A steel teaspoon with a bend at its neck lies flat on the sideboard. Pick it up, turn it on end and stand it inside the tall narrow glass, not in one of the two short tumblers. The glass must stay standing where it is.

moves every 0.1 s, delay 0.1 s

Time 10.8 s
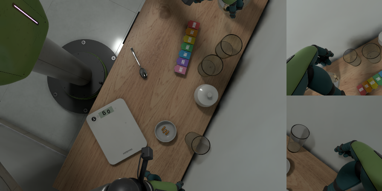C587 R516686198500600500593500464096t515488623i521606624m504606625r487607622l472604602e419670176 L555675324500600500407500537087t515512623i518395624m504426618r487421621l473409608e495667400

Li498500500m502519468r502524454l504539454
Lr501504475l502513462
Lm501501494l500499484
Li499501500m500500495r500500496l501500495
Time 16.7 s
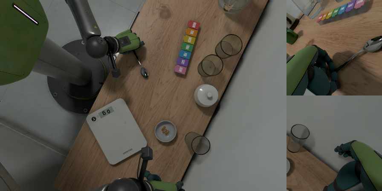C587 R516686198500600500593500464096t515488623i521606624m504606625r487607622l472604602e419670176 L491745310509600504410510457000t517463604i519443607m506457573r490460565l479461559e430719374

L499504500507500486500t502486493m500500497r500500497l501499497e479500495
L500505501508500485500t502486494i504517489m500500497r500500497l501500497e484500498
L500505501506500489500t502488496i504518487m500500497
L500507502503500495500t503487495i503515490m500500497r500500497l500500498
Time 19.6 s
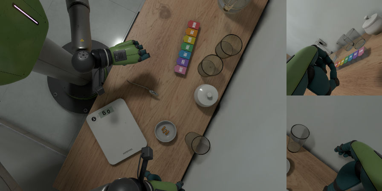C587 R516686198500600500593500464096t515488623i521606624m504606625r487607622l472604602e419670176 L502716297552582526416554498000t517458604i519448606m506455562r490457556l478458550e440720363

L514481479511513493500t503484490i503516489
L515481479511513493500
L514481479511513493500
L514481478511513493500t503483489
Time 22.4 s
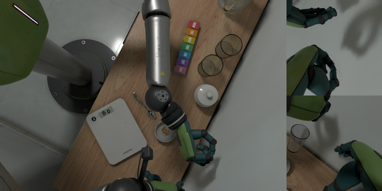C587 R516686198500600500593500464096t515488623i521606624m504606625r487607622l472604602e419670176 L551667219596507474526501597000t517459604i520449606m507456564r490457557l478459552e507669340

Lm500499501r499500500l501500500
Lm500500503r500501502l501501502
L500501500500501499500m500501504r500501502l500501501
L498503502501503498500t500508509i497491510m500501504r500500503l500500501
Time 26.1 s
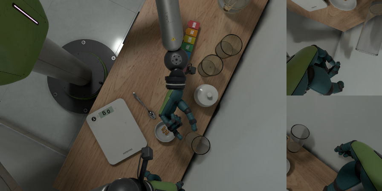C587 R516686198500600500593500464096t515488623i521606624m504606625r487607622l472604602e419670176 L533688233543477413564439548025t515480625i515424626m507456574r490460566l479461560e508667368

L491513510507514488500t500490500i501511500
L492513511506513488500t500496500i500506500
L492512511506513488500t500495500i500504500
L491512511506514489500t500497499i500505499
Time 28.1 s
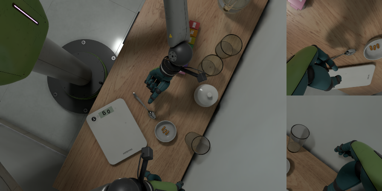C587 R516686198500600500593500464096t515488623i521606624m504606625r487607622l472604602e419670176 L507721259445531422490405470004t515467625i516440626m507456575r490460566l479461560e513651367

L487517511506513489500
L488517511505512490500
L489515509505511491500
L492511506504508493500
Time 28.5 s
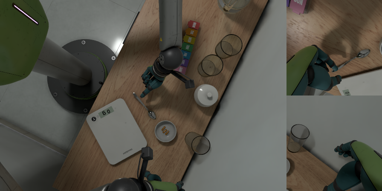C587 R516686198500600500593500464096t515488623i521606624m504606625r487607622l472604602e419670176 L501729264437547438468412466004t515467625i516440626m507456575r490460566l479461560e514648364

L494507504503505496500e502494494
L497504503501502498500
hold
hold
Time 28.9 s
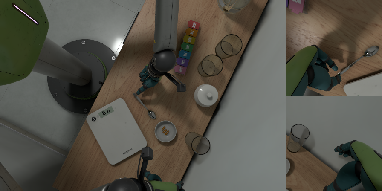C587 R516686198500600500593500464096t515488623i521606624m504606625r487607622l472604602e419670176 L499733267436554445459416465004t515467625i516440626m507456575r490460566l479461560e515646361

hold
L499503499
L497507498
L494509496
L492510495
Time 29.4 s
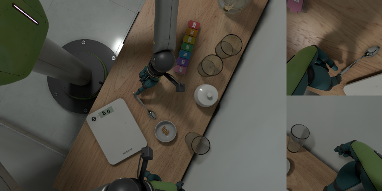C587 R516686198500600500593500464096t515488623i521606624m504606625r487607622l472604602e419670176 L498735267436554445459416465004t515467625i516440626m507456575r490460566l479461560e515647361

L491509495
L492506495
L493503495
L495501496
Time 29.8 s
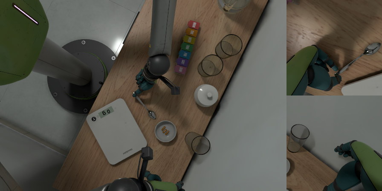C587 R516686198500600500593500464096t515488623i521606624m504606625r487607622l472604602e419670176 L495738264436554445459416465004t515467625i516440626m507456575r490460566l479461560e514650358

hold
hold
hold
Lt500494500i500506500
hold
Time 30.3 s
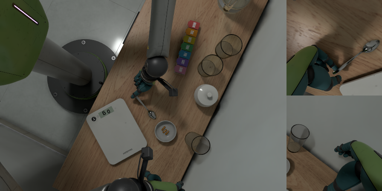C587 R516686198500600500593500464096t515488623i521606624m504606625r487607622l472604602e419670176 L493738263436554445459416465004t515467625i516440626m507456575r490460566l479461560e514650357

Lt500494500i501507500
Lt500494499i501506499
Lt500493497i501508497m500500499
Lt502482493i503518492m500500497r500500497l500500498
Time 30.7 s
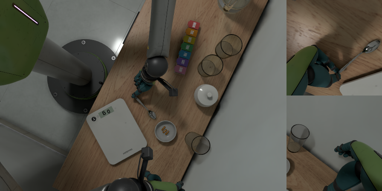C587 R516686198500600500593500464096t515488623i521606624m504606625r487607622l472604602e419670176 L493738263436554445459416465000t515461625i516446626m507456575r490460566l479461560e514650357

Lt504472486i506527485l501500497
Lt504470485i506529484m500500497r500500497
Lm500500497r500500497l501499497
Lm500500497r500500497
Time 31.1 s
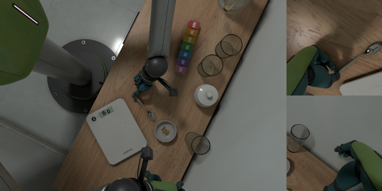C587 R516686198500600500593500464096t515488623i521606624m504606625r487607622l472604602e419670176 L493738263436554445459416465000t515459624i517448625m507456571r490460563l479461557e514650357

Lm500500497r500500497l500500498
L500497500m500500497r500500497l500500498
L501493500499500501500
L501488500498499503500m500500497r500499497l500499498
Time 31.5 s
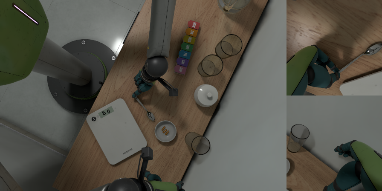C587 R516686198500600500593500464096t515488623i521606624m504606625r487607622l472604602e419670176 L493737263436554445459416465000t515459624i517448625m507456567r490460560l479460554e514650357

L501483499497500504500
L501481498496500504500m500500497l500499498
L500484498496500504500
L500490498m500499498r499499499l500499499
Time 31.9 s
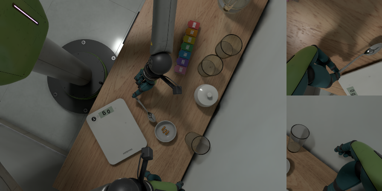C587 R516686198500600500593500464096t515488623i521606624m504606625r487607622l472604602e419670176 L494730263434547442464412469000t515459624i517448625m507456564r490459557l478459552e514648361

hold
hold
L500500500r500498499
hold
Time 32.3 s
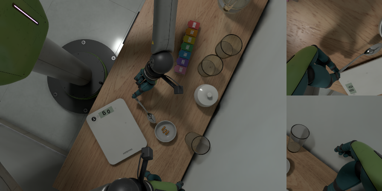C587 R516686198500600500593500464096t515488623i521606624m504606625r487607622l472604602e419670176 L494728262433546442465411470000t515459624i517448625m507455563r490458557l478458551e514648362

L501497499499499501500
L503491497499497503500
L505483495499495506500
L507475493498492509500
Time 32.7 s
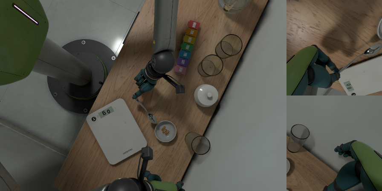C587 R516686198500600500593500464096t515488623i521606624m504606625r487607622l472604602e419670176 L494726261433543439469410470000t515459624i517448625m507455563r490457556l478458551e514648362

L509470491497490511500
L510467490497489513500e500495506
L510468490497488513500
L511469490497488513500
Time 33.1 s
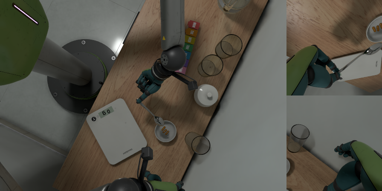C587 R516686198500600500593500464096t515488623i521606624m504606625r487607622l472604602e419670176 L499712257437529428490405470000t515459624i517448625m507455563r490457556l478458551e514647365

L511471490497488514500
L511472490497489514500
L511473490498489513500
L511474490498488513500
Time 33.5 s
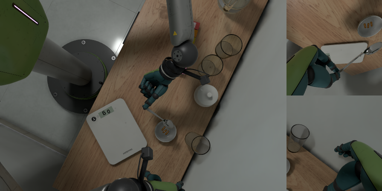C587 R516686198500600500593500464096t515488623i521606624m504606625r487607622l472604602e419670176 L504698252447514417515405474000t515459624i517448625m507455563r490457556l478458551e514646367

L512476490497488513500
L512478490497488514500
L512479490497488514500
L512479490497489513500
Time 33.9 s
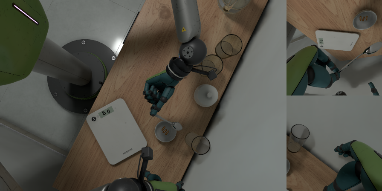C587 R516686198500600500593500464096t515488623i521606624m504606625r487607622l472604602e419670176 L509687247461502408538409482000t515459624i517448625m507455563r490457556l478458551e514647368

L512481490497489513500
L512482490498488514500
L512483490498488514500
L513485490497489514500e500501499
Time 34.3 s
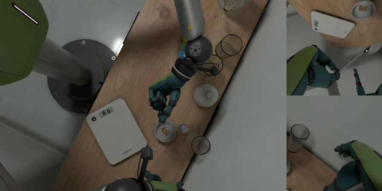C587 R516686198500600500593500464096t515488623i521606624m504606625r487607622l472604602e419670176 L515679242479493402559419494000t515459624i517448625m507455563r490457556l478458551e513649368

L513486490497489514500e500501499
L513487490498488513500e500503499
L513488491498488513500
L514489491498489514500
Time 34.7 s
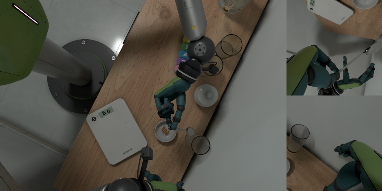C587 R516686198500600500593500464096t515488623i521606624m504606625r487607622l472604602e419670176 L522672238499487401574433508000t515459624i517448625m507455563r490457556l478458551e513649368

L514491491498489514500
L514492490498488514500t505472486
L514493490498488514500
L514494490499488513500
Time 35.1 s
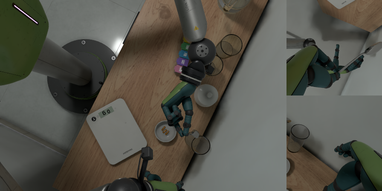C587 R516686198500600500593500464096t515488623i521606624m504606625r487607622l472604602e419670176 L529668233519486403584451523000t515459624i517448625m507455563r490457556l478458551e513651366

L515494490499488513500
L515495490498488514500
L515497491498489514500
L516498491499489514500
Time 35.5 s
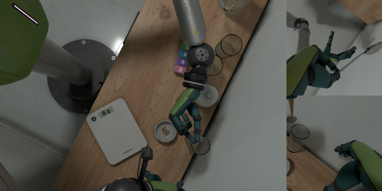C587 R516686198500600500593500464096t515488623i521606624m504606625r487607622l472604602e419670176 L536666229539490408587469540000t515459624i517448625m507455563r490457556l478458551e513653364

L516499490499488513500
L516500490499488513500
L515501491499489513500
L514501492499490512500
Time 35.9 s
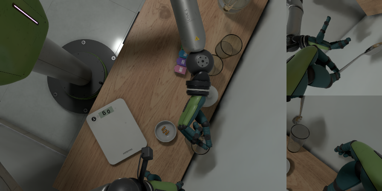C587 R516686198500600500593500464096t515488623i521606624m504606625r487607622l472604602e419670176 L544666225555499417583488555000t515459624i517448625m507455563r490457556l478458551e513654360

L512502494499491509500
L508501495499494506500
L505501497500497504500
hold
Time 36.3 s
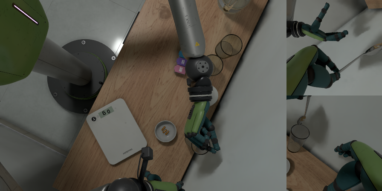C587 R516686198500600500593500464096t515488623i521606624m504606625r487607622l472604602e419670176 L549667223564506423577499564000t515459624i517448625m507455563r490457556l478458551e513654357

L500500500500499500500
hold
hold
L500505500
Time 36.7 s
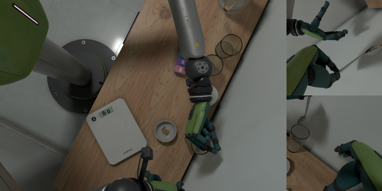C587 R516686198500600500593500464096t515488623i521606624m504606625r487607622l472604602e419670176 L549667223565506424576499565000t515459624i517448625m507455563r490457556l478458551e514654356

L500511498
L500518493500500501500
L499524490
L500529493
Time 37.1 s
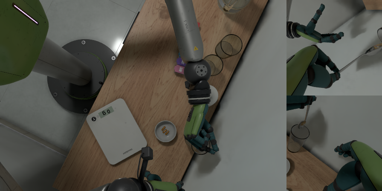C587 R516686198500600500593500464096t515488623i521606624m504606625r487607622l472604602e419670176 L549673221564507424576500565000t515459624i517448625m507455563r490457556l478458551e513657355

L500532497
L500533500
L500533500501500500500
L500531500
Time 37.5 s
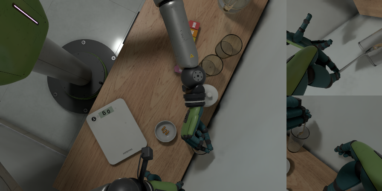C587 R516686198500600500593500464096t515488623i521606624m504606625r487607622l472604602e419670176 L549687219565507424576500565000t515459624i517448625m507455563r490457556l478458551e509668351

L500529500
L499525500
L500521500
L500515500
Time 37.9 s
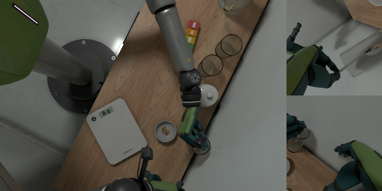C587 R516686198500600500593500464096t515488623i521606624m504606625r487607622l472604602e419670176 L549699219564508424576500565000t515459624i517448625m507455563r490457556l478458551e505676349

L500509500
L500504500
hold
Lt506471486i506528485
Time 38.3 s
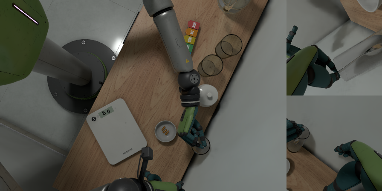C587 R516686198500600500593500464096t515488623i521606624m504606625r487607622l472604602e419670176 L549702219564508424576500565000t515459624i517448625m507455563r490457556l478458551e503679347

hold
Lt504478490i504522489
L500500501t501493497i501508497
L500500502t500501500i500500499
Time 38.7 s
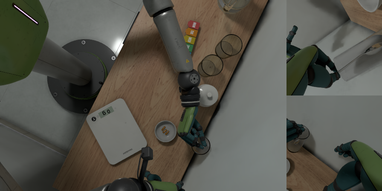C587 R516686198500600500593500464096t515488623i521606624m504606625r487607622l472604602e419670176 L549702219564508424576499565000t515459624i517447625m507455563r490457556l478458551e503679347

Lt500501500i500499500
L500499501t500501500i500498500
L499495502t500502500i500498500
L498490505t500506500i499494500m500500502r500501501l500501501
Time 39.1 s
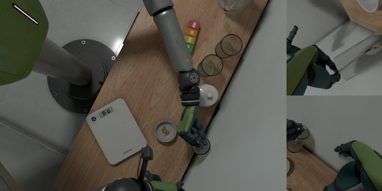C587 R516686198500600500593500464096t515488623i521606624m504606625r487607622l472604602e419670176 L549702220565508424576499565000t515461624i516445626m507455563r490457556l478458551e503679348

L497484509t500512500i499488500m500499504r500501502l500500503
L497480514t500516500i499484500m500501506r500502506l501502505
L496480518t500518500i499482500m500503506r500501504l500501503
L495481522t500518500i499483500m500502505r500501507l501503504
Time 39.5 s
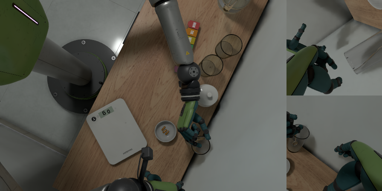C587 R516686198500600500593500464096t515488623i521606624m504606625r487607622l472604602e419670176 L547695225565508424576499565016t515474624i516432625m507455568r490459560l478460555e505675354

L494484523m499500505r500501505
L494487523i500494500l501501503
L495491518
L497495512m500500501r500500501
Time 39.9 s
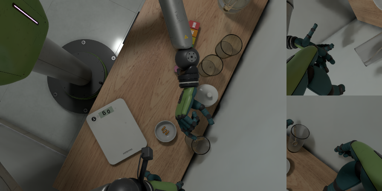C587 R516686198500600500593500464096t515488623i521606624m504606625r487607622l472604602e419670176 L545688235565508424576500565037t515489624i515418625m506456574r490460565l479462558e507670366

L499498506l500499501
hold
hold
hold
